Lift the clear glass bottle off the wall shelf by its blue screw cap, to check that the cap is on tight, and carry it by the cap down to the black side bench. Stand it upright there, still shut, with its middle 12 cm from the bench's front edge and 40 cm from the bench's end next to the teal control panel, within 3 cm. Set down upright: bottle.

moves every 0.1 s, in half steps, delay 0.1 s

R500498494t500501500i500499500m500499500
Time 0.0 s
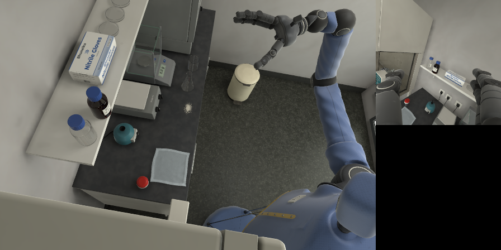C564 R568655406406507465465473590152t500408677i515590678m485590678e696745435

R497498492501498499500t500509500i500491500m500491500
R490496488503496497500t500512500i500488500m500488500
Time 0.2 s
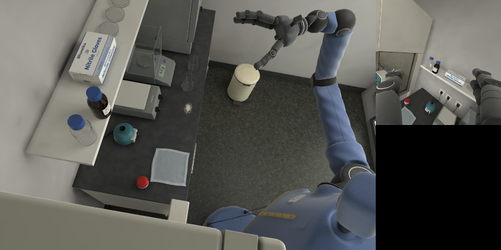C564 R568655406406507465465474590152t500409677i515589678m485589678e696745435

R479496478504492493500t500511499i500489499m500489499
R470498467504488490500t500508499i500490499m500490499
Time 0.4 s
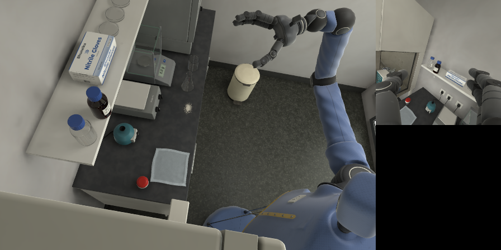C564 R566655405407509463462473589138t500419677i515579679m485579679e695744435

R457500455505482486500t500506500i500489500m500489500
R445498444506476481500t500506500i500488500m500488500e447440508
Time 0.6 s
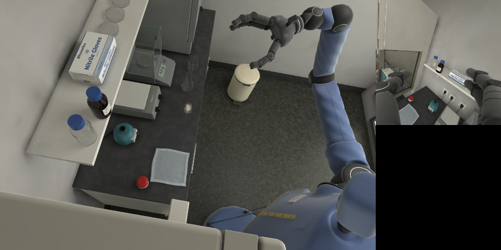C564 R563655401410513459457474586127t500424676i515573678m485573678e691740436

R432498435506474478500t500506500i500488500m500488500e454412509
R426500430507474477500t500507500i500488500m500488500e441410503
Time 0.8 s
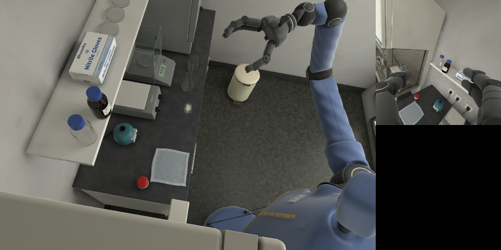C564 R556655395416520450446475581115t500427677i515565678m485565678e684733437

R422500426506474478500t500508500i500488500m500488500e433412499
R413500426503476479500t500509500i500488500m500488500e430412493
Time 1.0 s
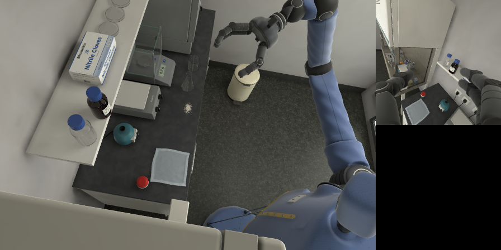C564 R548656387423529443436478574104t500432677i515558678m485558678e677723438

R412502430502480480500t500509500i500488500m500488500e422424488
R411502432499484483500t500509500i500495500m500495500e430430485
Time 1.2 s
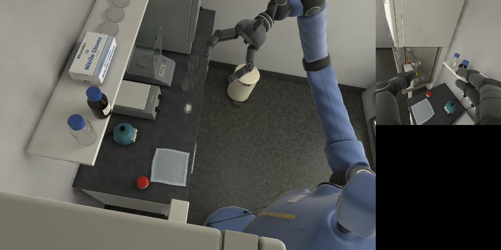C564 R539657380431535436428483568091t500437677i515551678m485551678e669713437

R408502435498488485500t500510500i500496500m500496500e430438482
R408502438498492485500t500510500
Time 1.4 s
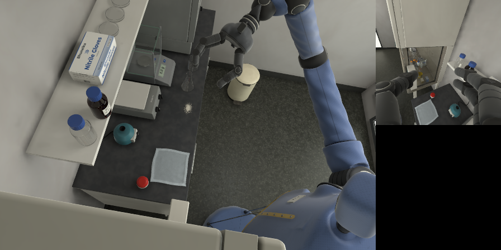C564 R529657373438539432424489563081t500443677i515547678m485547678e660705435

R405504441498494485500t500504500i500499500m500499500
R401506445497496486500t500505499i500493499m500493499
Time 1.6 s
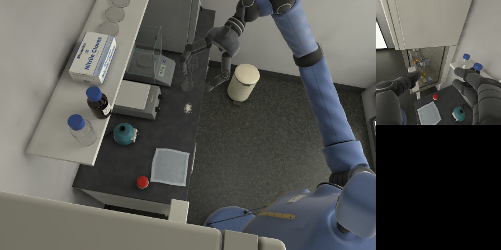C564 R519658366443542429421494561074t500449677i515546678m485546678e650698432

R400502449497498486500t500504500i500499500m500499500
R399504454497500486500t500507500i500496500m500496500
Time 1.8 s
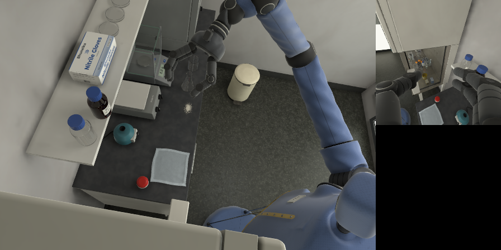C564 R508659361447543427419500559069t500451676i515543678m485543678e639694429

R397502455498502485500t500502500i500502500m500502500e416456453
R396502459498506485500i500502500m500502500e420448448
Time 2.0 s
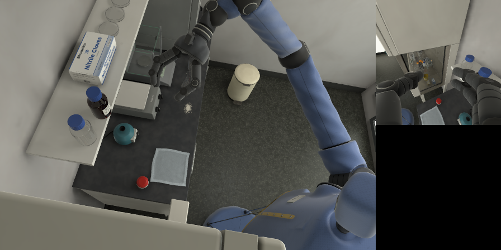C564 R497659357450545426419505559065t500455677i515542678m485542678e628690424

R396502462499508486500t500499500
R394504468502510486500
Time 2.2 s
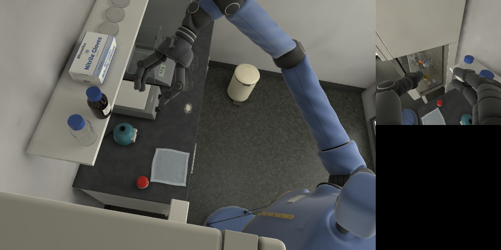C564 R485660353452548427420511560067t500454676i515544678m485544678e619684418

R393506472506512487500
R393508475508512488500
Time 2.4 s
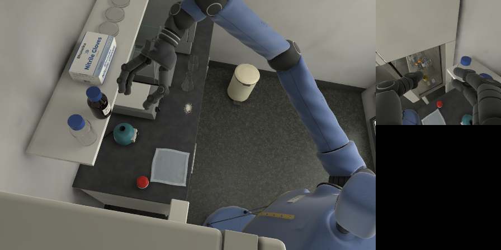C564 R474661350452551429423515562067t500454676i515544678m485544678e609678410

R394510479514516491500
R394512482519520491500e432420397
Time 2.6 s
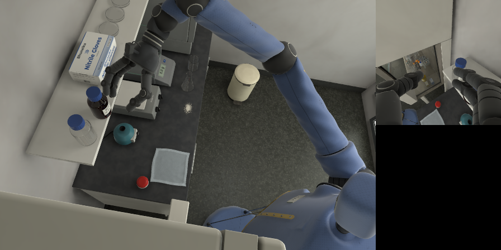C564 R462662348452556432426517565067t500454676i515544678m485544678e601671401

R406512484525520490500e450414392
R424514485528520493500e456426400
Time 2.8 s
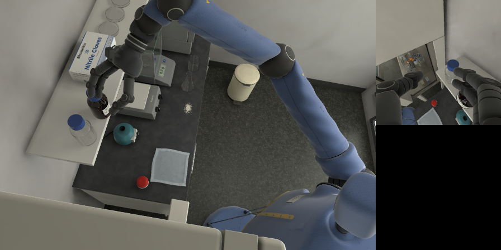C564 R450664346451562439431515571067t500454676i515544678m485544678e593662390

R444514487527518495500e462450417
R461514489524516495500e467466429
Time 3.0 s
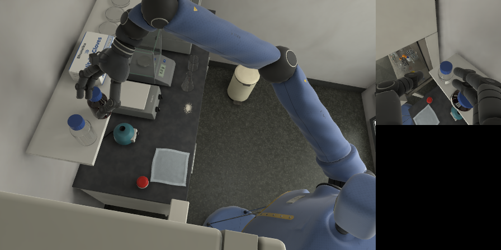C564 R443666345449570449436509576068t500454676i515544678m485544678e589654379

R474512493521514495500
R485510492517510496500
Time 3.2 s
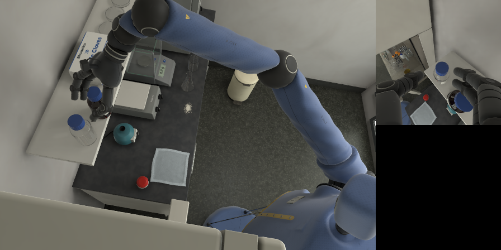C564 R439668344449574457440505580068t500454676i515544678m485544678e585649371

R494506492511506497500
R498504493508504497500
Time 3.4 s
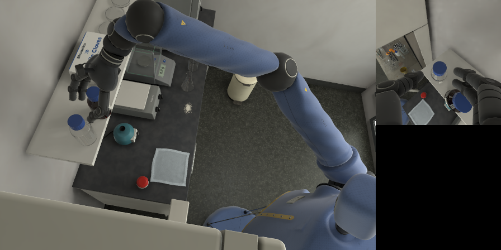C564 R437669344449577462442502581068t500454676i515544678m485544678e583647366

R501500496504504498500
hold
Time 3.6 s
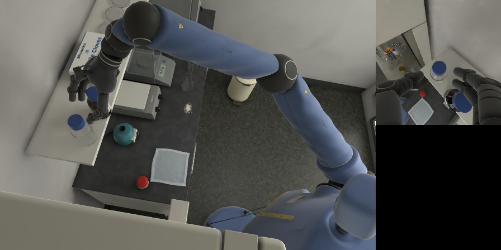C564 R437670343449579465443500582068t500454676i515544678m485544678e582646364

hold
hold
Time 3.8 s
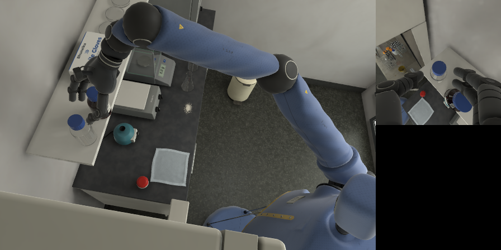C564 R437670343449579466444500583068t500454676i515544678m485544678e582646364

R501498496
hold
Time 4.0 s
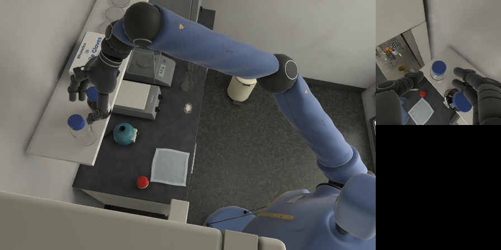C564 R437670344449579465444500583068t500454676i515544678m485544678e582646364

R497504492
R491514489t500505500i500495500m500495500
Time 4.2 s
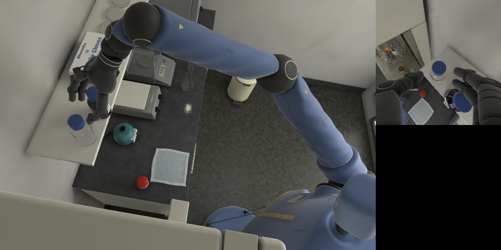C564 R437670343449579465444500583068t500454676i515544678m485544678e582646364

R484528485
R478536483t500501500i500500501m500500501
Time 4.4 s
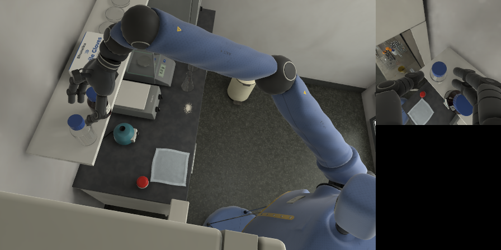C564 R435672342449579465444500583063t500457677i515542678m485542678e581647363

R476538481t500506499i500495500m500495500
R481536482t500501500i500499500m500499500
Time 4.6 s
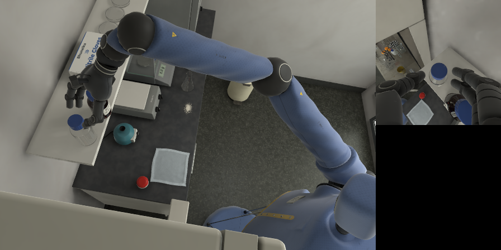C564 R432677341449579465444500583061t500458676i515541678m485541678e579649363

R487530485t500506499i500495499m500495499
R491520489t500503501i500496500m500496500
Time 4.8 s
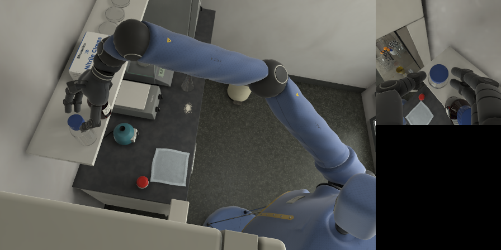C564 R431680339449579465444500583056t500460676i515539678m485539678e578652363

R495512493t500504500i500495500m500495500
R498508493t500504500i500496500m500496500
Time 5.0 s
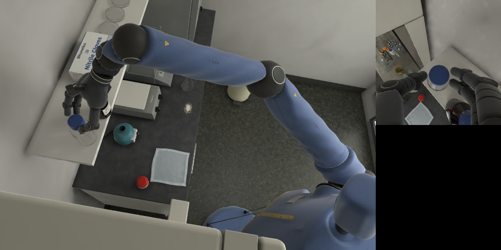C564 R429683338449579465444500583050t500463676i515536678m485536678e577654364

Rt500505500i500495500m500495500
Ri500495500m500495500
